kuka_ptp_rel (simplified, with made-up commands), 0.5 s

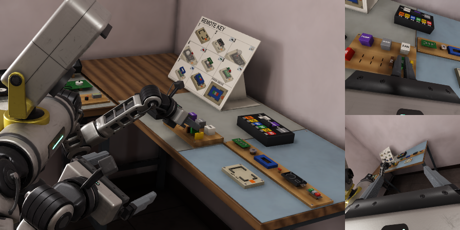R joints 26 48 36 121 -57 89 7, 327 -263 289, 38 91 -15, 83 -41 -37, 110. L joints -11 42 41 121 -153 80 25, 392 570 54, 66 49 -58, 60 -80 0, 7. Torso joints 220. Base. Camera 502 -1175 792, -10 92 -37, 99 13 7

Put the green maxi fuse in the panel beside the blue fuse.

R: PTP_REL {A1 0.04, A2 0.04, A3 -0.04, A4 0.04, A5 0.00, A6 -0.04, A7 0.05}
L: PTP_REL {A1 1.14, A2 4.60, A3 9.11, A4 -1.89, A5 7.95, A6 5.42, A7 -5.20}
L: GRIP(0.4)
